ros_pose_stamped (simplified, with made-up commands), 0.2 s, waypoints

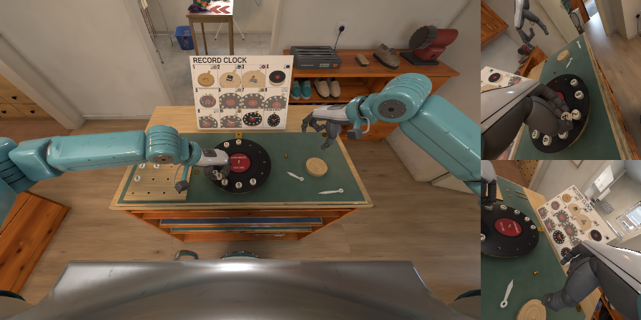R 472 -234 176, 0 0 -100, 86 51 0, 47, tips 15 5 124, 15 89 124, 6 43 74. L 386 70 88, 0 0 -100, -50 87 1, 15, tips 15 -30 125, 24 -60 126, 6 -60 126. Base. Head 0 55. Camera 121 0 551, 57 0 -82, 0 -100 0
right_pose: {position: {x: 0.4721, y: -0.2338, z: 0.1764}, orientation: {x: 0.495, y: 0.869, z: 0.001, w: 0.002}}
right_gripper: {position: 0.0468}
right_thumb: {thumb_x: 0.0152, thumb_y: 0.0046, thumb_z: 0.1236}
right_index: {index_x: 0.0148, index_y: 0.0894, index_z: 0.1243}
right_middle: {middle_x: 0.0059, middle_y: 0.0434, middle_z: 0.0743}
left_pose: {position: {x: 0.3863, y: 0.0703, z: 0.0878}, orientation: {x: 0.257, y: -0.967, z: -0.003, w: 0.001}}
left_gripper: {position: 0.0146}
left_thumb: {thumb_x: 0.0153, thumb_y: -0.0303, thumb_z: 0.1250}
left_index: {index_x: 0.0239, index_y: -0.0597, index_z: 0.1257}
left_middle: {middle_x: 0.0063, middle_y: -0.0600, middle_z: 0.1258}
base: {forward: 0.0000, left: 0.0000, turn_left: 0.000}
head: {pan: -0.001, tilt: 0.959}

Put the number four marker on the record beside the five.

right_pose: {position: {x: 0.4722, y: -0.2333, z: 0.1766}, orientation: {x: 0.498, y: 0.867, z: 0.003, w: -0.004}}
right_gripper: {position: 0.0466}
right_thumb: {thumb_x: 0.0147, thumb_y: 0.0047, thumb_z: 0.1236}
right_middle: {middle_x: 0.0059, middle_y: 0.0437, middle_z: 0.0745}
left_pose: {position: {x: 0.3983, y: 0.0162, z: 0.0878}, orientation: {x: 0.231, y: -0.973, z: 0.001, w: 0.003}}
left_gripper: {position: 0.0008}
left_thumb: {thumb_x: 0.0161, thumb_y: -0.0373, thumb_z: 0.1235}
left_index: {index_x: 0.0234, index_y: -0.0567, index_z: 0.1246}
left_middle: {middle_x: 0.0061, middle_y: -0.0573, middle_z: 0.1239}
base: {forward: -0.0004, left: -0.0007, turn_left: 0.000}
head: {pan: -0.004, tilt: 0.960}
